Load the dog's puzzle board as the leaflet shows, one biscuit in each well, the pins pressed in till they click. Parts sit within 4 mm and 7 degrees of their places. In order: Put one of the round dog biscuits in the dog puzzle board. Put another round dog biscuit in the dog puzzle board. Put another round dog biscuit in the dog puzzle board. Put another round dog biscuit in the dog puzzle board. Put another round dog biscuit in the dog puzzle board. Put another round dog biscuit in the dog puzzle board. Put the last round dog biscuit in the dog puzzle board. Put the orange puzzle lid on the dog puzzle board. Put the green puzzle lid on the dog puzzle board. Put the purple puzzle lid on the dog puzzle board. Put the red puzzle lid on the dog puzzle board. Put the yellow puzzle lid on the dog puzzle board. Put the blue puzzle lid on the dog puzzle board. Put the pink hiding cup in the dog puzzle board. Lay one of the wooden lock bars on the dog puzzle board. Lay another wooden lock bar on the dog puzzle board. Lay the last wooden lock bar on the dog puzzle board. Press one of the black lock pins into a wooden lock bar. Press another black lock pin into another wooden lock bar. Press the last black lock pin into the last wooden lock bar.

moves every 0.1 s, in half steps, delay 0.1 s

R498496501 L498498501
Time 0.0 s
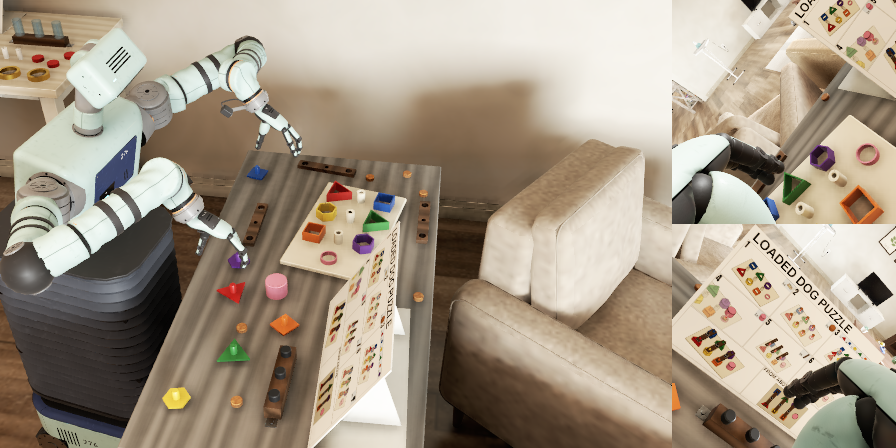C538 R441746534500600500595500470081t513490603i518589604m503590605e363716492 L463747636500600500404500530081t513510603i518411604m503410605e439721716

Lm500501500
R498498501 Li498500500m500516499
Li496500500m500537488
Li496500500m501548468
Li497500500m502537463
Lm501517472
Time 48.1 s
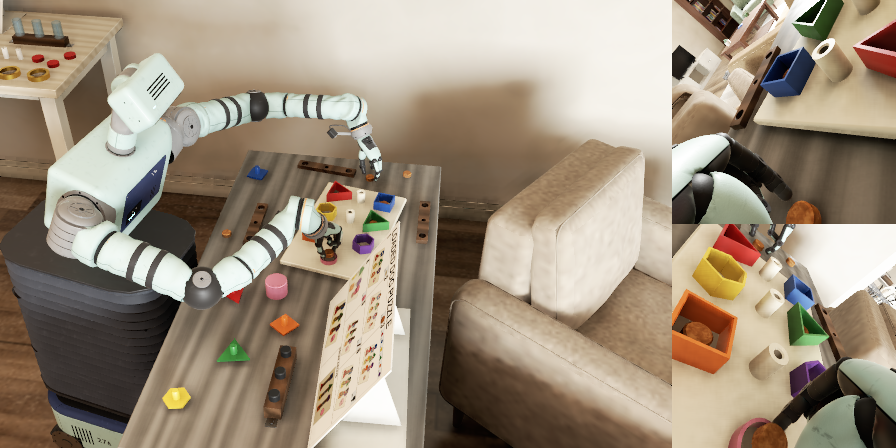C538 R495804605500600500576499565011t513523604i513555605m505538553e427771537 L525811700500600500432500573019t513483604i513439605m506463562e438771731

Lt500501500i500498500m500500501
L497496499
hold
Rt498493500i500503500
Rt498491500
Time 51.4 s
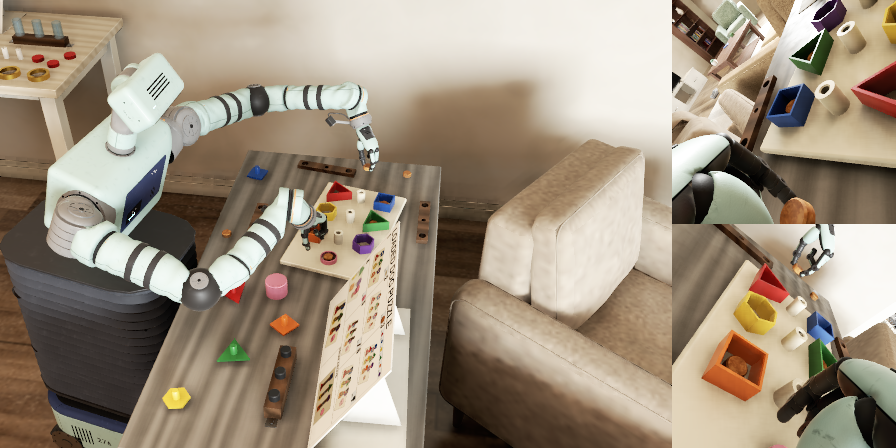C538 R481798611501600500557499582026t512513604i512565605m505537562e426770534 L520797694500600500446500584010t513476604i514444605m506463556e439764732

R386492547499440503500 L427464423500540500500
R384496548501440502500 L424488418498540501500
R384498548501440502500 L433504429498536501500t501491498m500499498
R384498548499440503500 L448510445498528501500
R384502548499440503500e507516534 L467514466497518502500
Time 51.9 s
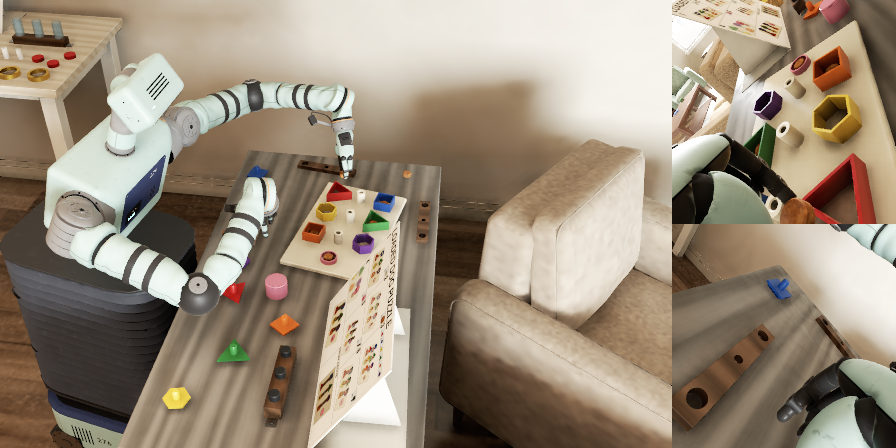C538 R450797624501600500505500600026t512513604i512565605m505537562e426772535 L503794675501600501477500597011t513476604i514444605m506462553e438764734

R387506546501442502500e505520539 L482514483498510501500
R404510538501450502500e504520537 L490508492
R426514529499460503500e502518534
R452516518498474501500
R475516509500486500500
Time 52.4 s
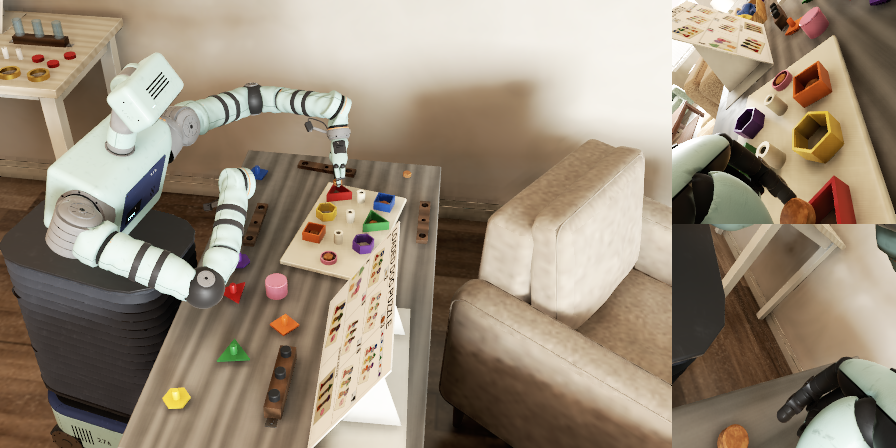C538 R428801633500600499465501593026t512513604i512565605m505537562e426777544 L501796673501600500482500598011t513476604i514444605m506462553e438766733

R489510502 L497496499
R496500500501498502500
hold
hold
R499514498t500503500i500498500 L497506499
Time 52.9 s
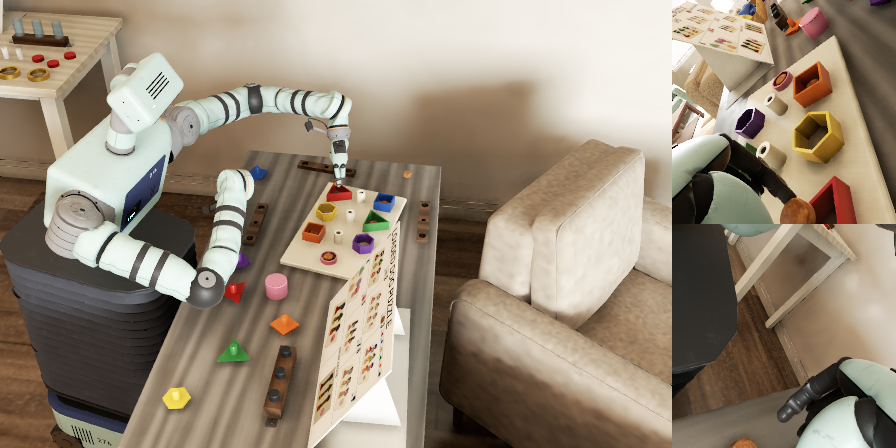C538 R427803634500600500462500592026t512513604i512565605m505537562e426778545 L501797673501600500482500598011t513476604i514444605m506462553e438766733

R499528498t501503500 L497516499
R499530498t501507500i501493500m500500499 L497516499
R497526499501500497500t501500500i500500501m500500501 L497510499500500500500
R497518499t500504500i500496500m499500500 L497506499
R497512499t500499500i500501500m500500501 L497502499
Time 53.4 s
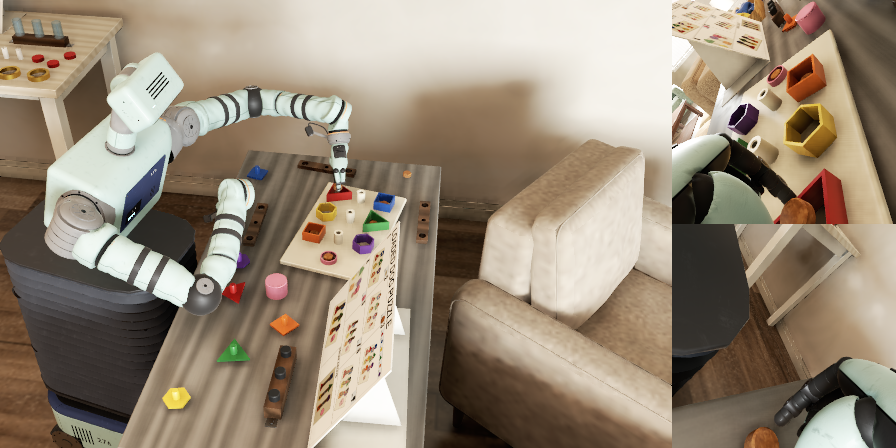C538 R427811634501600500462500592019t513517604i513561605m505537562e424783544 L501801673500600500482500598011t513476604i514444605m506462553e437768733

R499506498500500500500
R499500498
Lt502491498i500510498
hold
Lt500507500i500497500
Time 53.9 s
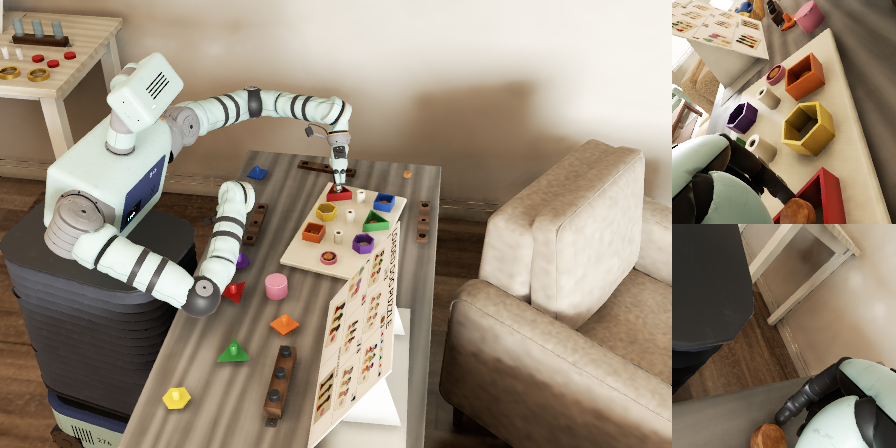C538 R427811634500600500462500592020t513516604i513562605m505537562e423784544 L501801673500600500482500598011t514477604i513445605m506462553e437768733

Lt499509501
Lt498509500
Lt499509500i501497500
Lt499505500i500497500
Lt499502500i499496500
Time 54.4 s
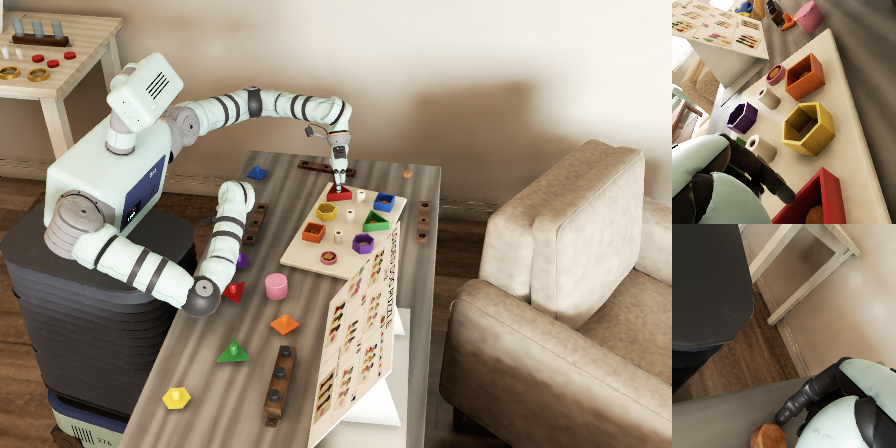C538 R427811634500600500462500592020t513516604i513562605m505537562e423784544 L501801673500600500482500598024t512488604i514441605m506462553e437768733

Li500496500
Li501495500
Li501495500
Lt500499500
hold
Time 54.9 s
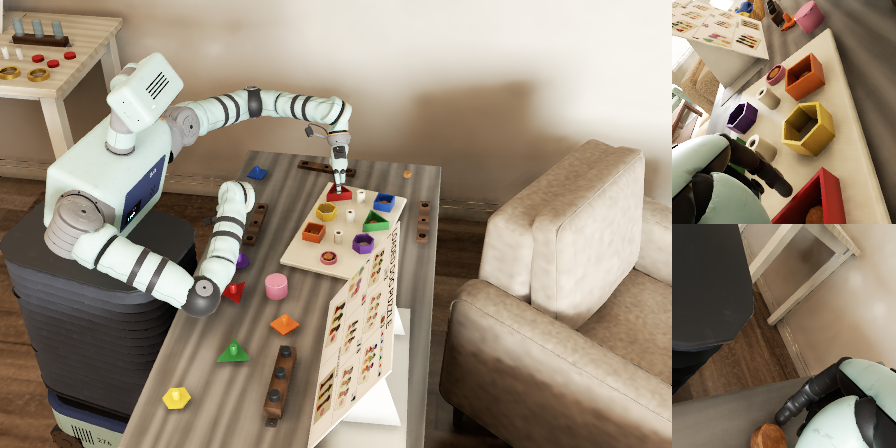C538 R427811634500600500462500592020t513516604i513562605m505537562e423784544 L501801673500600500482500598027t512488604i514433605m506462553e437768733

Lt501498499
hold
Rt500502500i500498500 Lt501499500i499501500m500501510
Rt500505500i500496500 Lt501496500i499503500m500501509
Ri500496500 Lt500501501i499501500m500500505
Rt500504500i500496500 Lm500500503
Rt500504500i500496500
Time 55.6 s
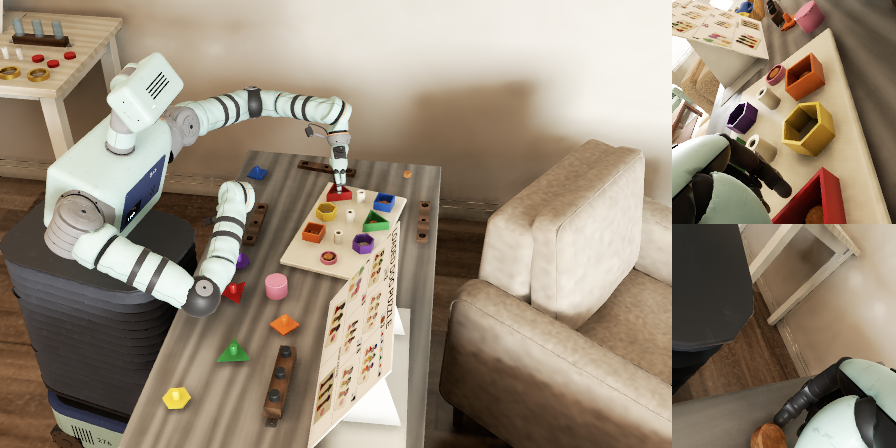C538 R427811634500600500462500592014t513521604i513558605m505537562e423784544 L501801673500600500482500598024t513486604i513435605m506463560e437768733

Ri500496500 Lt500501500
Rt500499500i500499500
Rt500503499i500496499m500500499
Rt500507498i501492498m500500497
Rt501511497i501490497
R497494499m500500497
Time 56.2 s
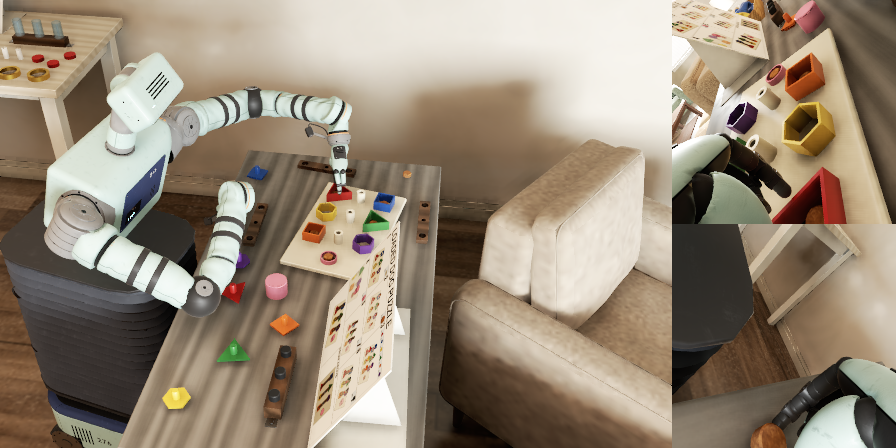C538 R427811634500600500462500592011t513523604i513555605m506537560e423784544 L501801673500600500482500598025t512487604i513435605m506464562e437768733

R497482499500502500500t501510498i501490498m500500497 L505486504500496500500
R500466500500508500500 L515478509500492500500t501501500
R508448502500518500500m500500497 L531480521500480500500
R522436505500530500500i502490497e518462498 L549486531500464500500
R547434511500542500500e519456505 L565490540500452500500
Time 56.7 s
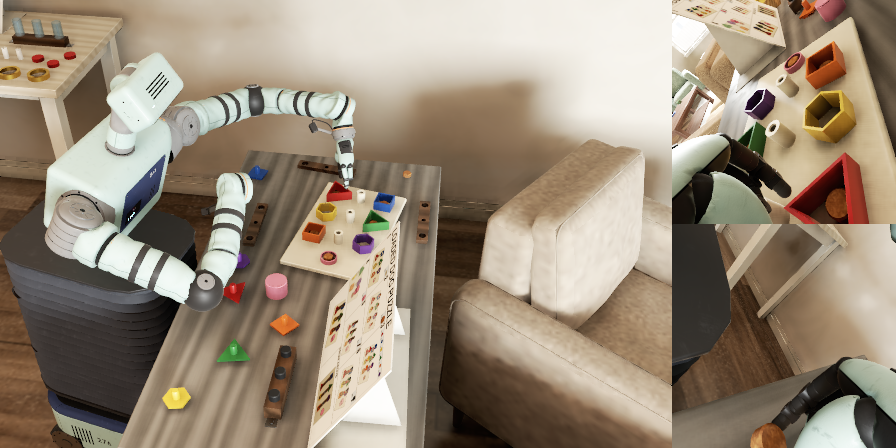C538 R429801634500600500475500597011t513523604i513555606m506537556e426777544 L508798678500600500466500594026t513487604i513435605m506464562e439766732

R572438517500548500500m500500498e519452512 L576492547502444499500
R589456523500550500500 L581496549502442499500
R597476525502552499500 L581498549501442497500
R602488524502554499500m500501498 L581498549501440497500
R602494524501554497500 L581498549502440499500
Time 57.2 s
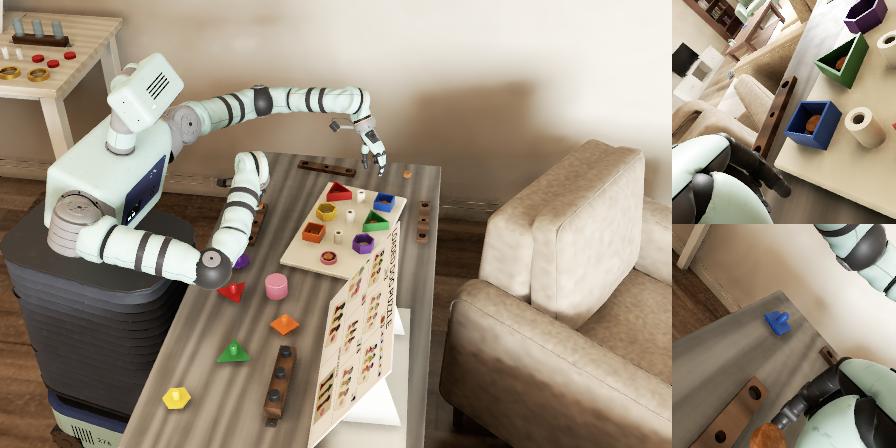C538 R457791642499600500528501596011t513523604i514555605m506537554e431766550 L533798693498600499419499559026t513488604i513435605m506464562e445765727

R602498524501552497500 L581500549503440498500
R603500526501552497500 L579504548502442496500
R603502526501552497500 L566508539502450496500
R599506524500550496500 L548512529502462496500
R583510520500544496500 L529512517503474498500
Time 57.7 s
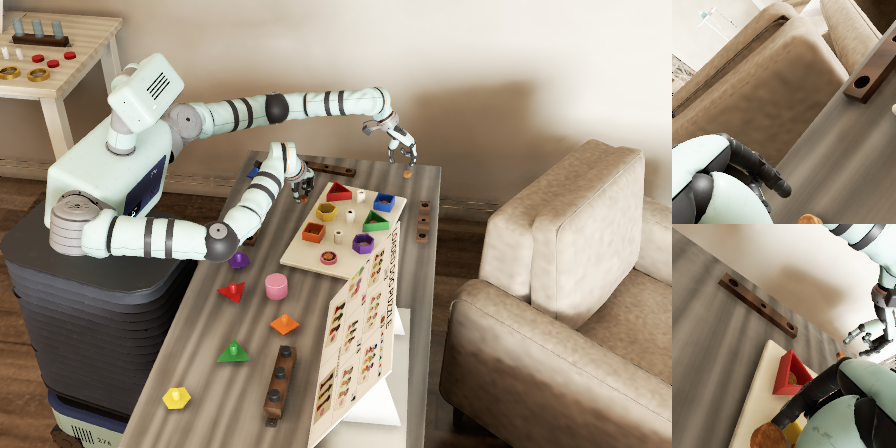C538 R483792648498600500566501575011t513523604i514555605m506538553e433759567 L550801703499600499402499520026t513488604i513435605m506464562e455764716

R561516514500536496500e496478559 L514510508503484498500
R536518509500524496500e495480538 L501504502
R515514502501512497500e496492521 L496498498
R504506500501504497500
L496496498
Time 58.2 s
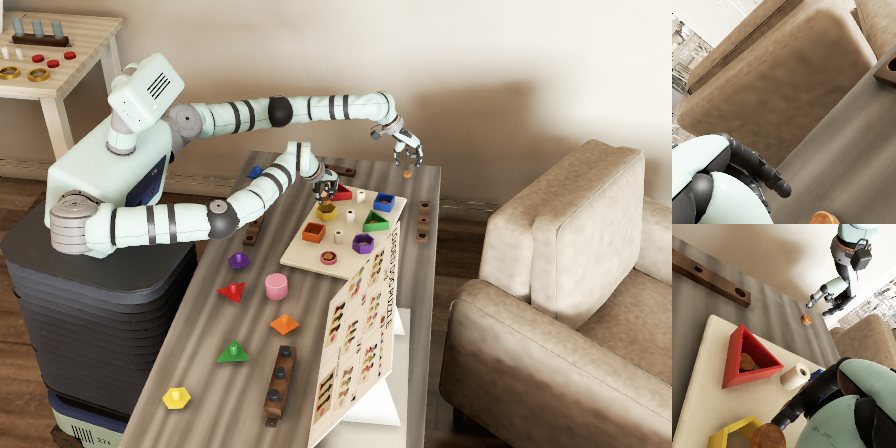C538 R493796651499600500579501561011t513523604i514555605m506538553e432755576 L553803705500600500401500513026t513488604i513435605m506464562e457765714

hold
R496498498
R496500498 L497498499t500497500i500502500
R497506499 L497510499
R497514499e498502508 L496524498499500498500t500492499i500507499m500500498
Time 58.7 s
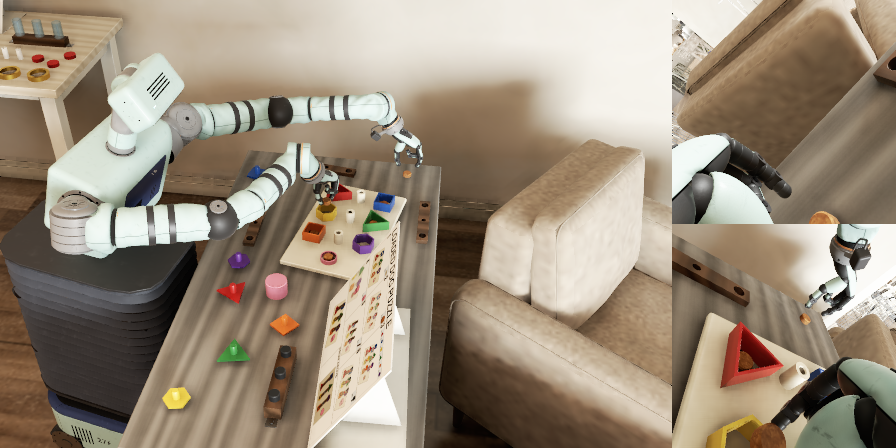C538 R493798651500600500579500561011t513523604i514555605m506538553e432756576 L553805705500600500401500513023t513485604i513436605m506464562e457766714

R497516499e499498506 L494528499t499500500i500500501m499500500
R497510499e499500506 L496524500t499496500i500504500m500500499
R496506498e499498506 L494516499t500501501i500499501m500500501
Re499496506 L494508499
L494502499t500501500
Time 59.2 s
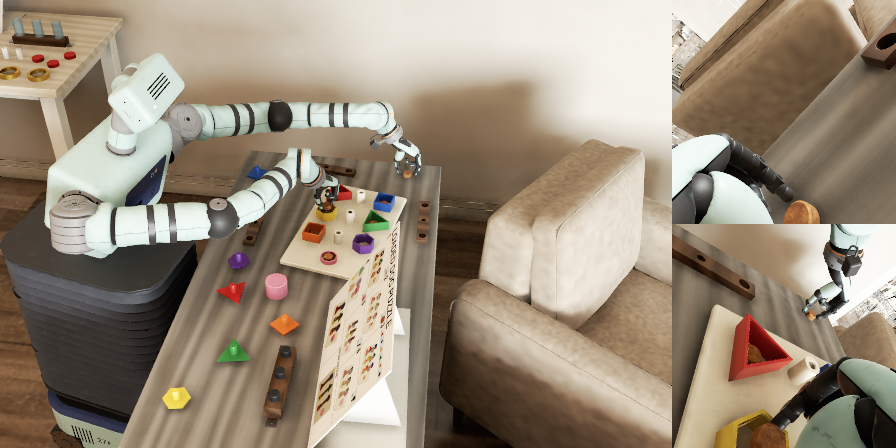C538 R493801651500600500579500561011t513523604i514555605m506538553e432754576 L553811705500600500401500513019t513483605i513438606m505464562e456768714

R496498498
hold
hold
Rt499493500i499503500
Rt499491500 Li500500499
Rt499491500
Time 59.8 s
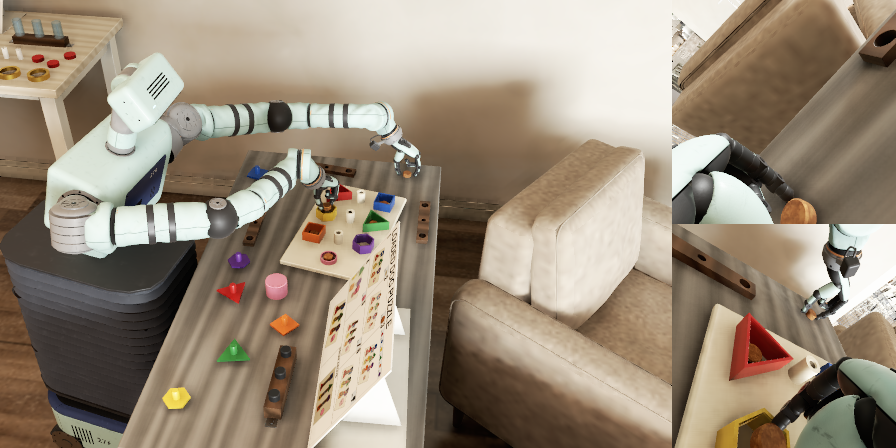C538 R493801651500600500579500561014t513520604i513556605m506538553e432754576 L553811705500600500401500513020t513483604i513438606m505464562e456769714

Rt499491500i500503500
Rt499491500i500503500
Ri501503500
Rt500499500i501503500 L497496499i500500501
Rt500502500i501504500
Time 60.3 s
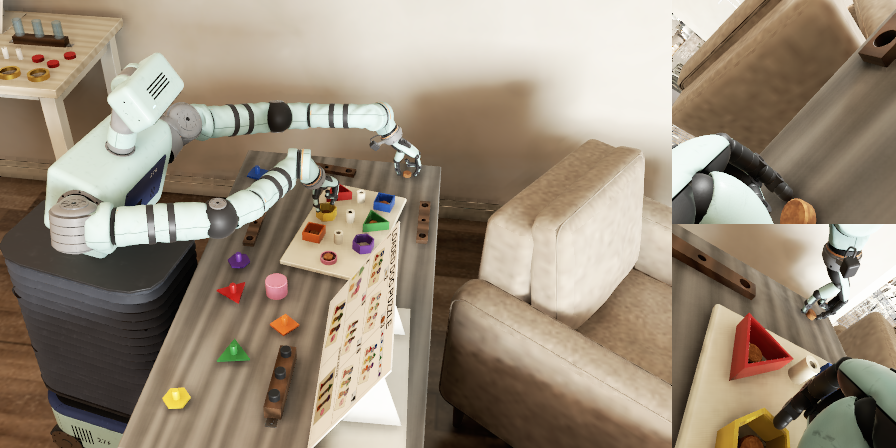C538 R493801651500600500579500561027t511509604i513558605m506538553e432754576 L553811705500600500401500513020t513483604i513438605m505464562e456769713

Ri500505500
Rt500502500i499506501
Ri500506500
Ri502505500
Rt501504500i499498500m500499510 Lt500497500i500504500
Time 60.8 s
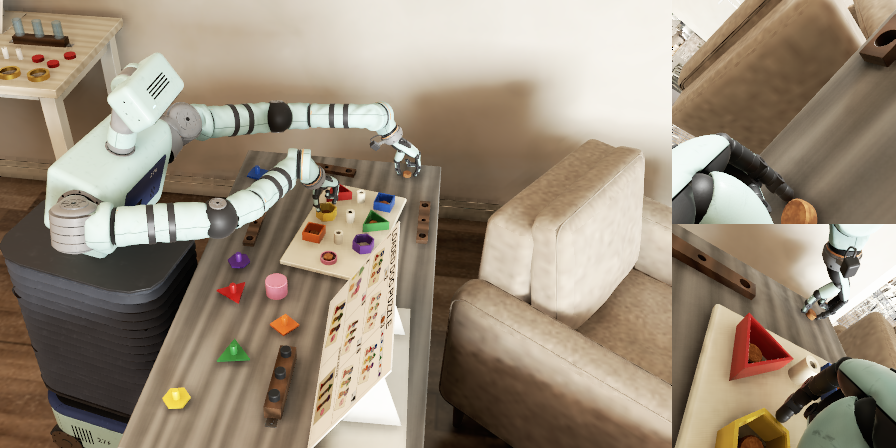C538 R493801651500600500579500561028t511511604i514567605m506538553e432755576 L553811705500600500401500513020t513483604i513438606m505464562e456769713

Ri499495500m500499509 Lt500495500i500506500
Rt501502500i498498500 Li500506500
Rt501502500i500499500 Lt500496500i500507499
Rt501501500m500500501 Lt500496500i500507499
Lt500498500i500505500
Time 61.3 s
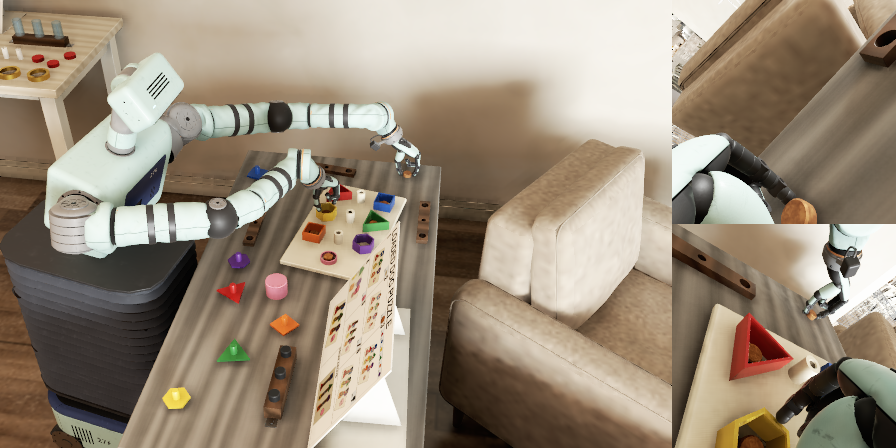C538 R493801651500600500579500561023t512515604i513564605m506537562e432755576 L553811705500600500401500513012t513479605i513444606m505464562e456769713

Lt500496499i501505499
Lt500492498i501508498m500500498
R497494499 L496494498t501489497i502511496m500500497
R496480498e501484502 L496482498
R494464494e502468496 L495464496t501488497i502512497m500500497
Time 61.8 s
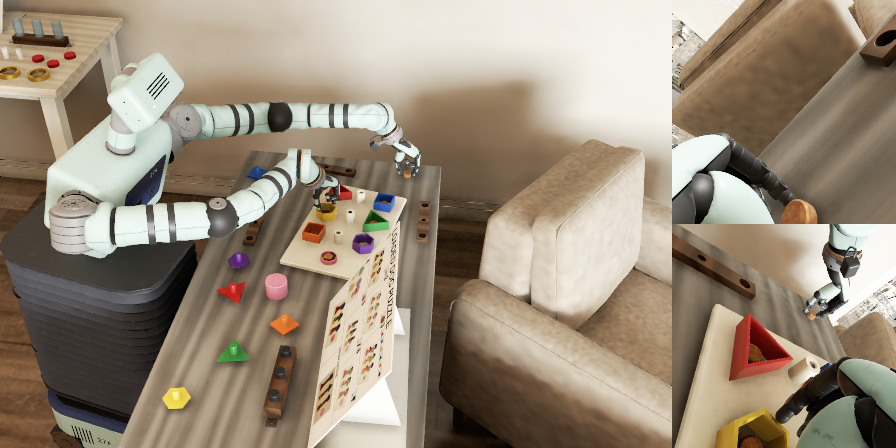C538 R493801651500600500579500561023t513515604i513564605m506537562e432753576 L553811705500600500401500513011t513478604i513446605m505463560e456768714

R492444484e504462483 L491442489m500500497
R487432468 L486428478
R477434439500498500500 L477428451500502500500
R469444411 L467432427m500500497
R465464393501498502500 L461452409500502500500
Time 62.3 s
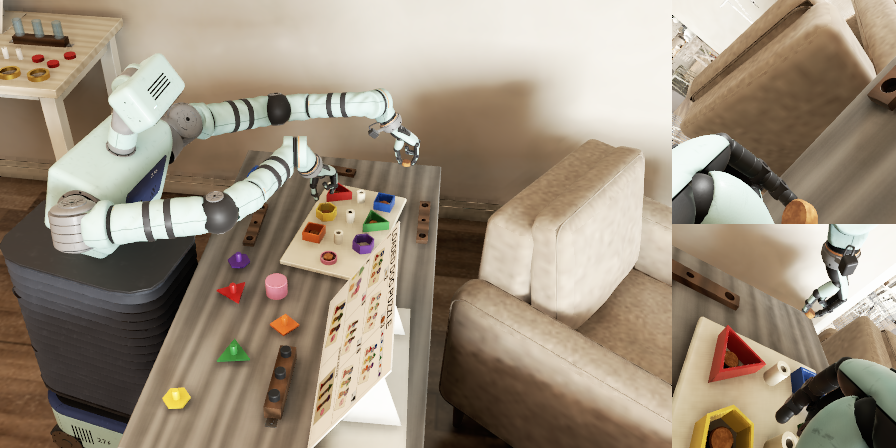C538 R490786641501600500579499562023t513515604i513564605m506537562e433742559 L550795697501600500401501514011t513478604i514446606m506463557e455762717

R463482387e485508385 L457474400
R465494385499498503500 L455488396498502501500m500500498
R464496388499496503500 L453494397498504501500
R463498387 L455496396
R463498387 L454496395m500499499
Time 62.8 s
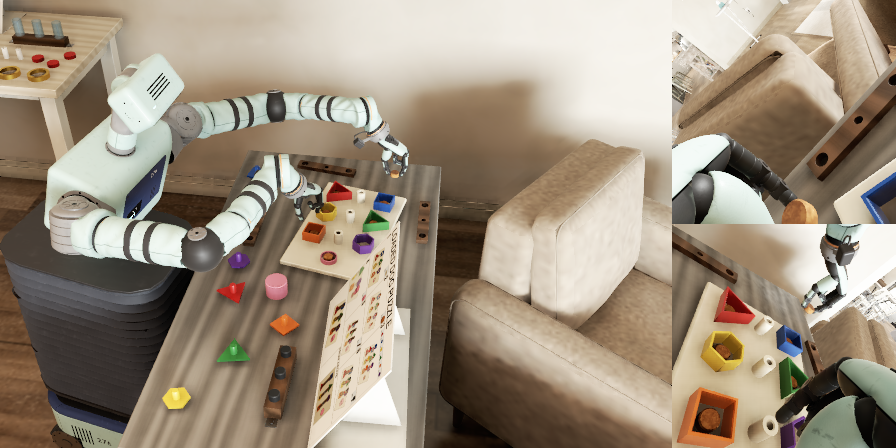C538 R480782607501600501577499563023t513515604i513564605m506537562e426744527 L537791666501600500401501516011t513478604i514446606m506463553e456763715

R463498387499498503500 L454496395501502502500
R463498387498496501500 L454496395
R465500385 L455496396498504501500
R464500388499498503500 L455498396
R468498407 L455502396
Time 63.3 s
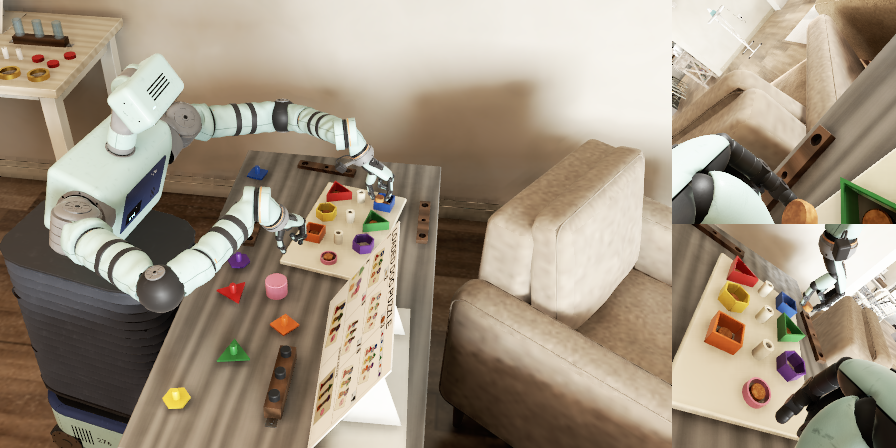C538 R471782576501600501576499565023t513515604i513564605m506537562e407745503 L525791637500600500402500518011t513478604i514446606m506462553e463765703

R476498426 L457504400500502500500
R483498449 L464512419
R489498471 L472518440498502501500
R495498489 L484518466498502501500
R498496497500498500500 L492516486
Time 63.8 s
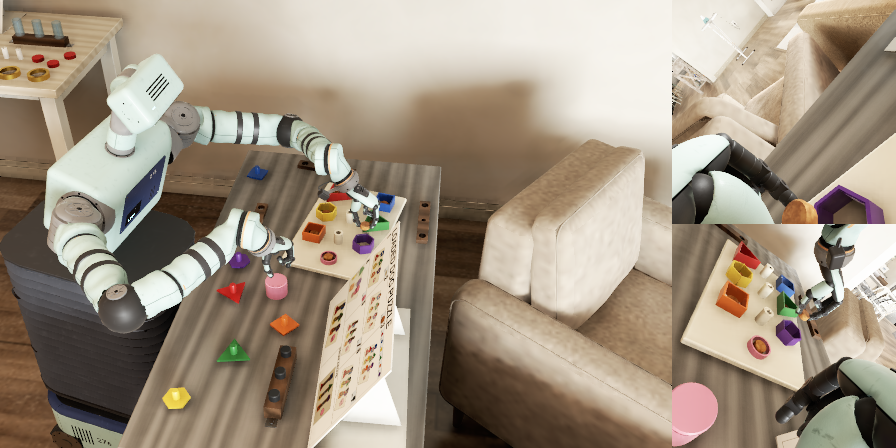C538 R467783564500600501576500565023t513515604i513564605m506537562e398746497 L517795617500600500402500519011t513478604i514446606m506462553e467768690

R498496501 L495508496
hold
hold
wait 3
R499498503 L498498504
hold
